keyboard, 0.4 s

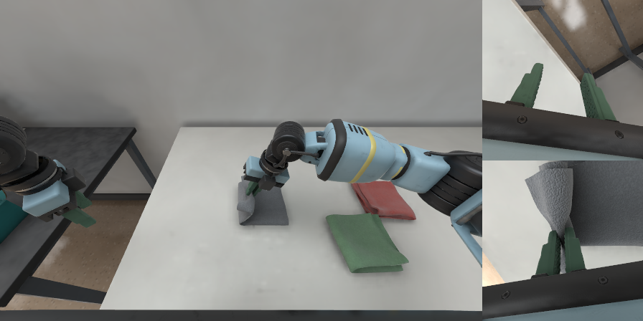R 32 427 284, -35 94 0, 94 35 1, 8. L -362 360 183, 0 100 1, -64 0 77, 50. Base. Head 0 46. Camera 1319, 0 72 70, 100 0 0

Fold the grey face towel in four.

R> d23 f8 j5 x4
